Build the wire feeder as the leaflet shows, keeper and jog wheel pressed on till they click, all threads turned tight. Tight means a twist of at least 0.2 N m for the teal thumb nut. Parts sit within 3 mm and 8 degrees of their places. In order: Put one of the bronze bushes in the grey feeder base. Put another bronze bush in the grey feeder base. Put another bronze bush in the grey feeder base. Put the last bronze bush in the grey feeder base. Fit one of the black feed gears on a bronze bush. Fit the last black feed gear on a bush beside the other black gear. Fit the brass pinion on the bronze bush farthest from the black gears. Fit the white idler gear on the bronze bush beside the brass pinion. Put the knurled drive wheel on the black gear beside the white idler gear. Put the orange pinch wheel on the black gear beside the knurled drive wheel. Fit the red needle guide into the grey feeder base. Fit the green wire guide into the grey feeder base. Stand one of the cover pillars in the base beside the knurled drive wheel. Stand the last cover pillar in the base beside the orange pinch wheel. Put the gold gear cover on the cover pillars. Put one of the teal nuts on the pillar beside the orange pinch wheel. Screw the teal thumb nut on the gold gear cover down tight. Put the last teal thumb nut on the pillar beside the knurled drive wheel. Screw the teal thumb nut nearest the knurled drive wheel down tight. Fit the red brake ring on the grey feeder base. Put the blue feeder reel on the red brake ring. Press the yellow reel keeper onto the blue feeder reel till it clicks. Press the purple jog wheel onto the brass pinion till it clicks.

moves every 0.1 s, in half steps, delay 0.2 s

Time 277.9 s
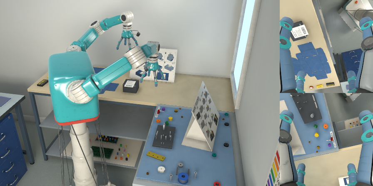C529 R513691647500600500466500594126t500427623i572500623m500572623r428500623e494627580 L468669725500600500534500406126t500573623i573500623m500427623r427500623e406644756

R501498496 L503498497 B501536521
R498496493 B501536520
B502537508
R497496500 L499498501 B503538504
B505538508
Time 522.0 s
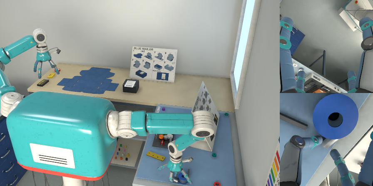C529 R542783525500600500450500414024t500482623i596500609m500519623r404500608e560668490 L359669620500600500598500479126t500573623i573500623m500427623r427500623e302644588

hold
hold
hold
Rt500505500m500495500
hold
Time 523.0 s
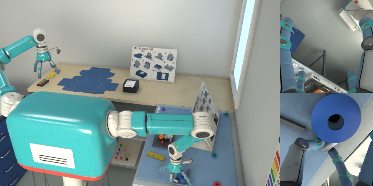C529 R542784525500600500450500414012t500488623i596500609m500513623r404500609e561669490 L359669620500600500598500479126t500573623i573500623m500427623r427500623e302644588

Rm500495498r505500504
hold
R497496501i498500501r504500503
R495494502i498500501r504500503
R493492505i498500502
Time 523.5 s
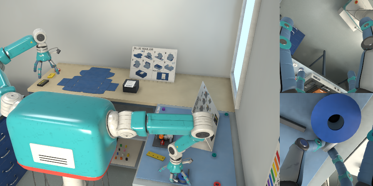C529 R542784525500600500450500414012t500488623i591500613m500513623r410500613e561669490 L359669620500600500598500479126t500573623i573500623m500427623r427500623e302644588

R493490505i496500503
R494488503
R496488500i499500501r501500501
Ri499500500
hold
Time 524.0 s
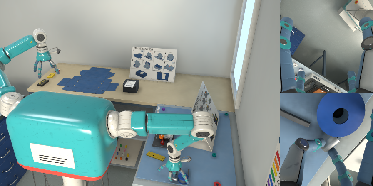C529 R540782526500600500450500414012t500488623i588500616m500513623r413500616e561668490 L359669620500600500598500479126t500573623i573500623m500427623r427500623e302644588

R500498500i501500499
Ri499500500
R500486500
R500466500
R496456516500488500500
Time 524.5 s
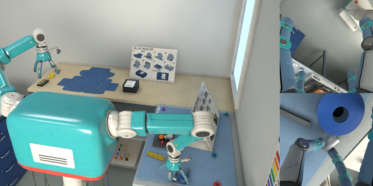C529 R540780527500600500450500414012t500488623i586500616m500513623r414500616e560668489 L359669620500600500598500479126t500573623i573500623m500427623r427500623e302644588

R489458544500468500500
R484464571500448500500
R480472591500434500500e503516554
R477476604500428500500
R476478603500428500500
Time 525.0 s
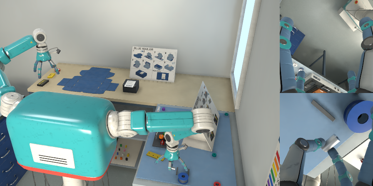C529 R537771541500600500483500401012t500488623i585500616m500513623r414500616e561666495 L359669620500600500598500479126t500573623i573500623m500427623r427500623e302644588

R474482602502430501500
R473484604502430501500
R473486604500432500500
R470488605500432500500e477524583
R471490603503432499500e471520582
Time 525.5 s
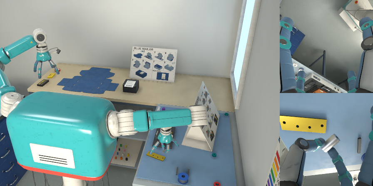C529 R530766570500600499548499412012t500488623i585500616m500513623r414500616e558674516 L359669620500600500598500479126t500573623i573500623m500427623r427500623e302644587

R474492602503430499500e465520581
R477494597502432501500e461518579
R480496587502438501500
R484496571501448498500
R488494555501460498500
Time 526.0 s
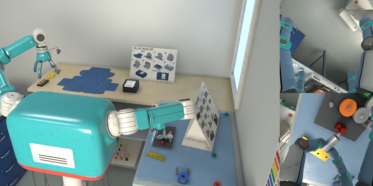C529 R523765597500600500591500458012t500488623i585500616m500513623r414500616e549679537 L359669621500600500598500479126t500573623i573500623m500427623r427500623e302645588

R492496532500474500500
R496496511
hold
R501498498503500499500
hold
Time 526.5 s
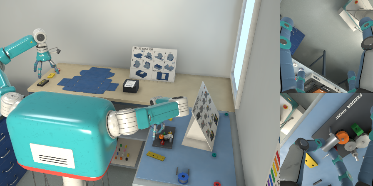C529 R521764606500600499597500477012t500488623i585500616m500513623r414500616e544681544 L359669621500600500598500479126t500573623i573500623m500427623r427500623e302644588

R499498497500500500500
R500496496
R499496493
R499500493
R498508495
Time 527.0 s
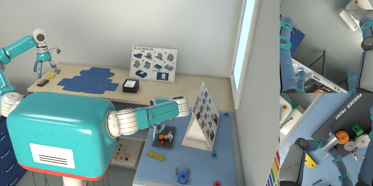C529 R521764605500600500597500478012t500488623i585500616m500513623r414500616e544680543 L359669621500600500598500479126t500573623i573500623m500427623r427500623e302645588

R499512497
R501510498
R499508497
R498506495
R498504495
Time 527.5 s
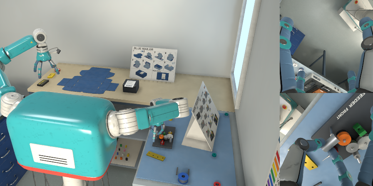C529 R521767605500600500597500478012t500488623i585500616m500513623r414500616e544682543 L359669621500600500598500479126t500573623i573500623m500427623r427500623e302645588

R500504496
R499504497
R499504497
R501504498
R500506500
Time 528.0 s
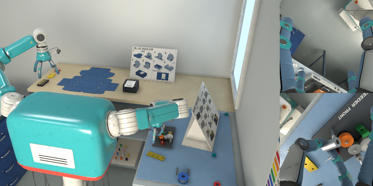C529 R521769604500600500597500478012t500488623i585500616m500513623r414500616e544683543 L359669621500600500598500479126t500573623i573500623m500427623r427500623e302645588

R500504500
R501504503
R501504503
R501502503
R501502503
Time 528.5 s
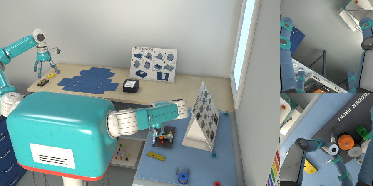C529 R521771605500600500597500477012t500488623i585500616m500513623r414500616e543685544 L359669621500600500598500479126t500573623i573500623m500427623r427500623e302645588

R500502504
R500500504
R501498503
R501498503
hold
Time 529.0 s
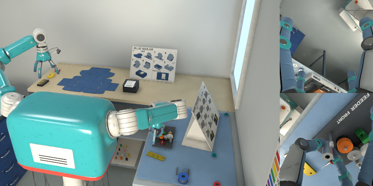C529 R521772606500600500597500478012t500488623i585500616m500513623r414500616e542685545 L359669620500600500598500479126t500573623i573500623m500427623r427500623e302645588

R499496497
R497496489
R498496487
hold
R500498496
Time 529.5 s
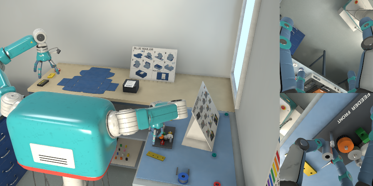C529 R521772605500600500597500478012t500488623i585500616m500513623r414500616e543685544 L359669621500600500598500479126t500573623i573500623m500427623r427500623e302645588

R499498497
hold
R499486497
R499466497
R506460494500494500500
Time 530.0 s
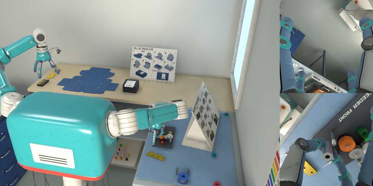C529 R521771604500600500597500477012t500488623i585500616m500513623r414500616e543685543 L359669621500600500598500479126t500573623i573500623m500427623r427500623e302645588

R518468485500486500500
R539488471500488500500
R565506456500498500500
R579520443499506502500
R578530436499510502500
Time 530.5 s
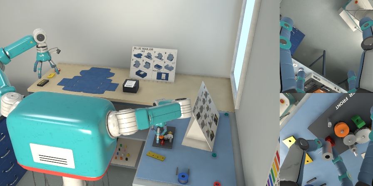C529 R532767597500600500599500483012t500488623i585500616m500513623r414500616e549680536 L359669621500600500598500479126t500573623i573500623m500427623r427500623e302645588

R564536437500508500500
R548538442501504498500
R534536450
R524528461500502500500
R516518475
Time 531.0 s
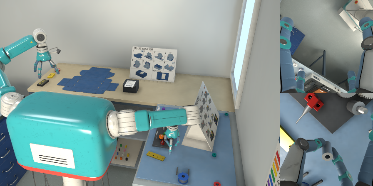C529 R545777583500600500598500478012t500488623i585500616m500513623r414500616e555682524 L359669621500600500598500479126t500573623i573500623m500427623r427500623e302645588

R507510488
R501506498
R498506499
R498508499
R501510498
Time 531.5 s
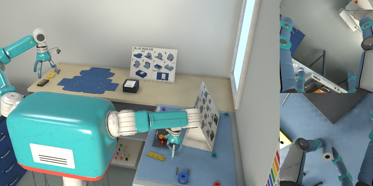C529 R548781580500600500597500478012t500488623i585500616m500513623r414500616e555683522 L359669621500600500598500479126t500573623i573500623m500427623r427500623e302645588

R501508498
R499508497
R498506499
R500504500
R500502500
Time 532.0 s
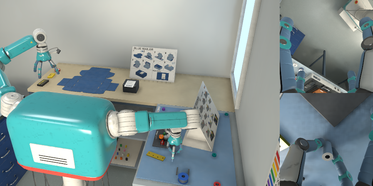C529 R548784579500600500597500478012t500488623i585500616m500513623r414500616e555685523 L359669621500600500598500479126t500573623i573500623m500427623r427500623e302645588

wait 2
Rt500503499i501500500m500497499
Rt500501500i501500500m500499500
Rt500499500i499500500m500501500
Rt500497500i499500500m500502500
R501498498t500496500m500504500
Rt500495500m500505500
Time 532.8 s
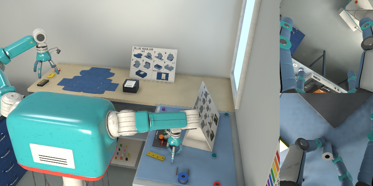C529 R548784580500600500597500478013t500487623i585500616m500513623r414500616e554685523 L359669620500600500598500479126t500573623i573500623m500427623r427500623e302645588

Rm500505500
Rt500496500
Rt500498500m500502500
hold
hold
R498492499t500501500
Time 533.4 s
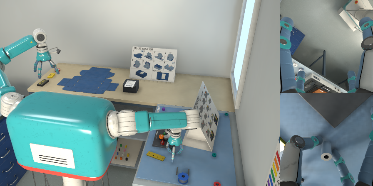C529 R548784579500600500597500478024t500482623i586500616m500518623r414500616e554685523 L359669621500600500598500479126t500573623i573500623m500427623r427500623e302645588

R498484499
R500476500t500500501i505500497r496500497
R498470499r493500495
R499466497t500499500i506500496r492500494
R501464498i505500496r494500495
R500466500i505500496
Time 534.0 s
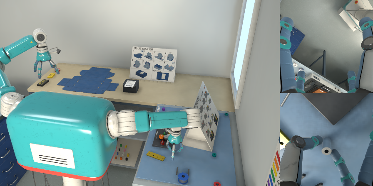C529 R548778579500600500597500478024t500482623i590500613m500519623r408500612e556682521 L359669621500600500598500479126t500573623i573500623m500427623r427500623e302644588

R498468499r498500498
R499476497r497500497
R501482498i502500499
Re500490500
hold
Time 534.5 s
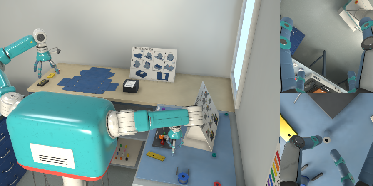C529 R548772579500600500597500478024t500481623i595500609m500519623r406500611e557677519 L359669621500600500598500479126t500573623i573500623m500427623r427500623e302645588

hold
R499498497
Rt500499500m500501500
R494496499500506500500
R490494501500512500500
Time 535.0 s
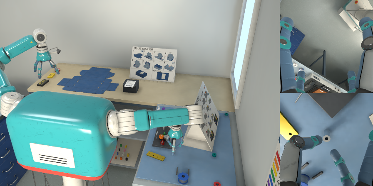C529 R548771580500600500597500478024t500481623i596500609m500519623r406500611e557677520 L359669621500600500598500479126t500573623i573500623m500427623r427500623e302644588

R491492500500518500500
R497492496500522500500
R503492495500524500500
R506496497500522500500
R505502498500518500500
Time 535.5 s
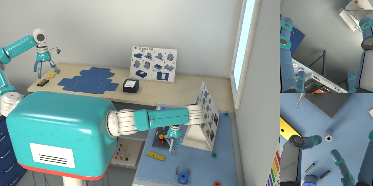C529 R547770579500600500592500461026t500480623i596500609m500520623r406500611e557676519 L359669621500600500598500479126t500573623i573500623m500427623r427500623e302644588

R504506500500514500500
hold
hold
hold
R498508499t500501499m500498499r498500498
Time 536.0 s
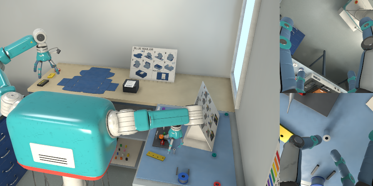C529 R548771579500600500588500452026t500480623i596500609m500520623r406500611e557677520 L359669621500600500598500479126t500573623i573500623m500427623r427500623e302644588

R498522499t500503499i498500502m500496499r500500499
R499530497t500501500i499500500m500499500r498500498
R499532497t500502499i498500501m500497499r499500499
R499526497i498500502r499500499
R501518498t500500501i503500497m500499500r496500496
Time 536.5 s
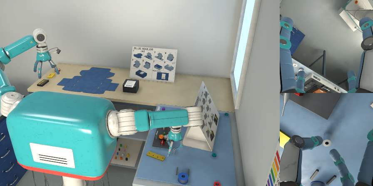C529 R547777579500600499588500452022t500482622i593500611m500517622r408500612e556681521 L359669621500600500598500479126t500573623i573500623m500427623r427500623e302644588

R501512498t500501500i502500498m500498499r498500498
R499506497i501500499m500499500r499500499
Rt500499501i503500497m500502502r496500497
R500498500i503500497m500503502r496500497
R500498500
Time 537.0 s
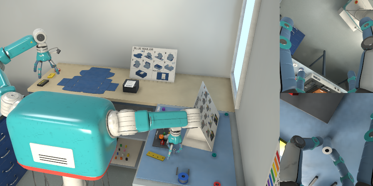C529 R547781579500600499588500452019t500483622i591500613m500516622r410500613e555683522 L359669621500600500598500479126t500573623i573500623m500427623r427500623e302644588

Rr497500497
Rt500504500i505500495m500496500r497500497
Rt500505500m500495500
Rt500505500m500495500
Rt500505500m500495500
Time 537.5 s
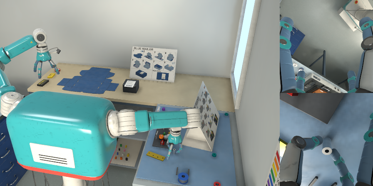C529 R547781580500600500588500452017t500485623i592500613m500515623r404500609e555683522 L359669621500600500598500479126t500573623i573500623m500427623r427500623e302644588

Rt500502499m500497499
Rt500506497i503500498m500491495r502500502
Rt500509494i499500500m500485491r505500504
Rt500511494i497500503m500484491r505500504
Rt500511494i495500504r505500504
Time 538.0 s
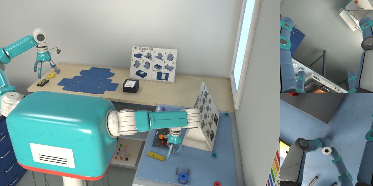C529 R547781580500600500588500452011t500488623i593500612m500512622r405500610e555683522 L359669621500600500598500479126t500573623i573500623m500427623r427500623e302644588

Ri495500504r505500504
R499496497i494500504r505500504
R499490497r506500504
R500482500500502500500i496500503r506500504
R493478508500508500500i495500503r506500504
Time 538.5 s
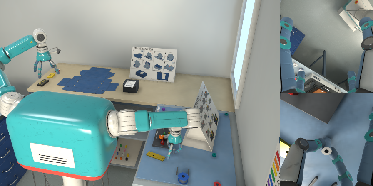C529 R547780579500600500588500452010t500488623i585500617m500512622r414500616e555683522 L359669621500600500598500479126t500573623i573500623m500427623r427500623e302644588

R484478516500514500500i496500502r506500503
R474476527500522500500i499500500r505500503
R470472534500528500500i499500500r504500502
R465468540500532500500i497500501r504500502
R458464548501534498500
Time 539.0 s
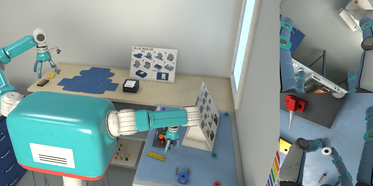C529 R543774585500600499579500438010t500488623i581500619m500512622r421500620e554681525 L359669621500600500598500479126t500573623i573500623m500427623r427500623e302644588

R448462558501530498500i496500502e478492549
R441460566500524500500
R440462563500520500500
R447468555500518500500
R459478541500516500500
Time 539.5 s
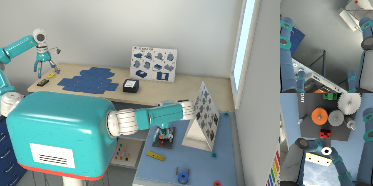C529 R527764603500600500558500419010t500488623i576500622m500512622r424500622e548680538 L359669621500600500598500479126t500573623i573500623m500427623r427500623e302644588

R470484529500514500500
R485488515
hold
hold
R499498497
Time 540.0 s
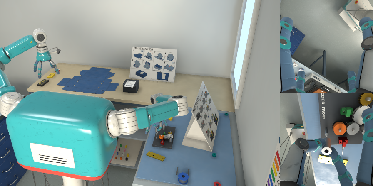C529 R522761608500600499552499414010t500488623i576500622m500512622r424500622e543680545 L359669621500600500598500479126t500573623i573500623m500427623r427500623e302644588

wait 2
Ri507500496r494500497
Rr493500496
Ri507500496r493500496
Ri507500496r493500496
Ri507500496r493500496
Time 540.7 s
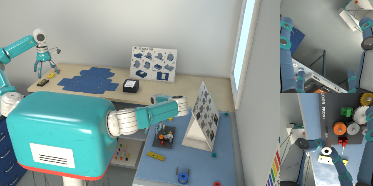C529 R521761608500600499552500415010t500488623i582500618m500512622r418500618e543680545 L359669621500600500598500479126t500573623i573500623m500427623r427500623e302644588

Ri507500496r494500496
Ri506500496
Rr498500498
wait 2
R501504498504500500500
R499510497506500501500
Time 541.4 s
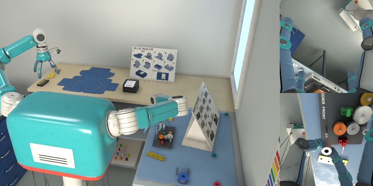C529 R522761608500600499552500415010t500488623i591500613m500512622r410500613e543680545 L359669621500600500598500479126t500573623i573500623m500427623r427500623e302644588

R499512497504500500500
R499510497
R498508499502500501500
R501506498
R501508498
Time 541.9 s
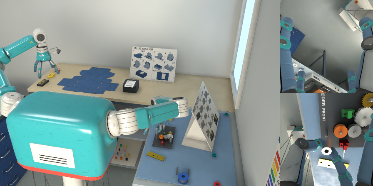C529 R522764608500600503552503415010t500488623i591500613m500512622r409500613e544682544 L359669621500600500598500479126t500573623i573500623m500427623r427500623e302644588

R499510497
R499516497
R498520499
R498524499
R501528498
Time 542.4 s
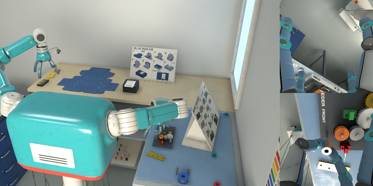C529 R521769608499600503552503415010t500488623i591500613m500512622r409500613e543685544 L359669621500600500598500479126t500573623i573500623m500427623r427500623e302644588

R501530498
R499526497
R499516497
R499506497
R498502499
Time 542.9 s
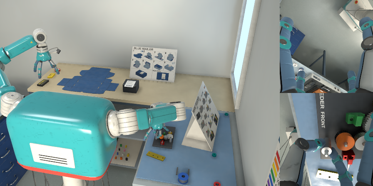C529 R522776608499600503552503415010t500488623i591500613m500512622r409500613e541689545 L359669621500600500598500479126t500573623i573500623m500427623r427500623e302644588

R500502500
hold
hold
Rt500508496m500489494r496500497
Rt500503499i501500499m500496498r499500499
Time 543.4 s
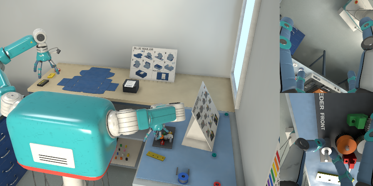C529 R522778608499600503552503415011t500488623i590500614m500512623r408500612e540690545 L359669621500600500598500479126t500573623i573500623m500427623r427500623e302644588

Rt500499500i501500500m500501500r501500500
Rt500498500m500502500
R499498497t500497500m500503500r501500501
Ri501500500
hold
Rt500499500i502500498r498500498
Rt500498500i503500497m500501500r496500497
Ri503500497m500501500
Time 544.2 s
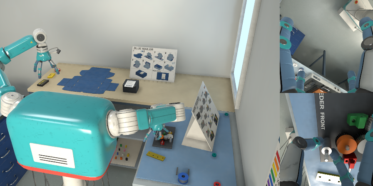C529 R522778608499600503552503415018t500484623i590500613m500516623r409500612e540690545 L359669621500600500598500479126t500573623i573500623m500427623r427500623e302644588

R501494498i502500498r496500497
R501486498
R498474499m500501500
R498458499i504500497
R497446496500502500500
R487450486500510500500
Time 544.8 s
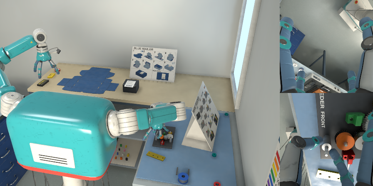C529 R521773608499600503552503415021t500483623i589500614m500517623r404500609e542687544 L359669621500600500598500479126t500573623i573500623m500427623r427500623e302644588

R475466475500518500500i503500497
R469490474500522500500i503500497
R470510477500526500500i503500497
R475520479500526500500
R481520481500522500500i503500497
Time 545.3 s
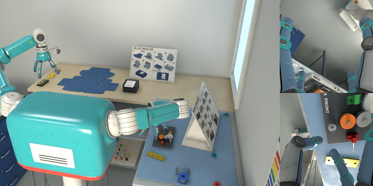C529 R515767603500600504537503407021t500483623i592500612m500517623r404500608e545683542 L359669620500600500598500479126t500573623i573500623m500427623r427500623e302644588

R489516483500518500500
R494512485500512500500e500502500
R499506490500506500500
hold
hold
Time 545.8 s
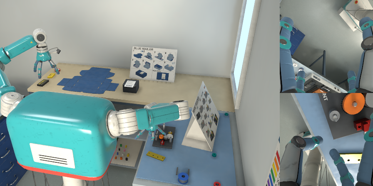C529 R513771599501600504523503403021t500483623i591500613m500517623r404500608e545684542 L359669621500600500598500479126t500573623i573500623m500427623r427500623e302644588

hold
Rt500497501m500503501
Rt500484505m500516505
Rt500466505m500536505
Rt500455500m500547500
Rt500460495m500541495
Rm500525495
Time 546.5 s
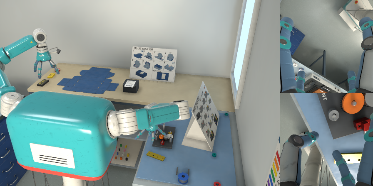C529 R513772599501600503523503403067t500459629i591500613m500539628r404500608e545685541 L359669621500600500598500479126t500573623i573500623m500427623r427500623e302644588

hold
hold
hold
hold
R497498489498510499500t500511501i505500496m500492500
